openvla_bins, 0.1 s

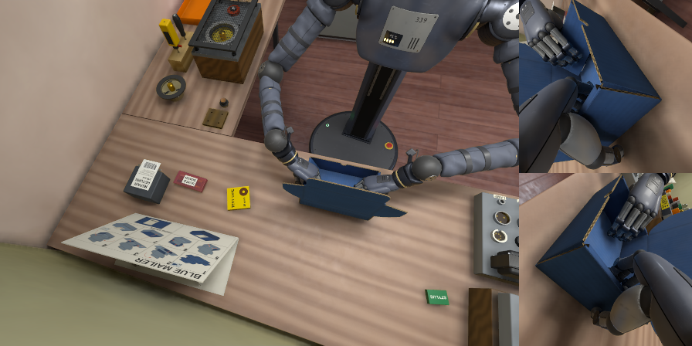R 169 46 939, 8 71 70, 94 19 -29, 37, tips 15 25 124, 20 77 125, 4 77 125, -12 74 122, -27 75 109. L 376 91 914, -5 72 70, 96 23 -17, 62, tips 15 -10 124, 18 -90 124, 4 -84 125, -13 -85 122, -27 -86 109. Base. Camera 929, -11 -39 -91

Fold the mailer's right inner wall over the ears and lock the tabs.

127 128 129 128 128 128 81 128 129 128 128 127 128 128 127 128 128 127 128 128 127 128 128 128 128 128 128 128 157 128 128 128 128 128 128 128 128 128 128 128 128 128 128 128 128 128 128
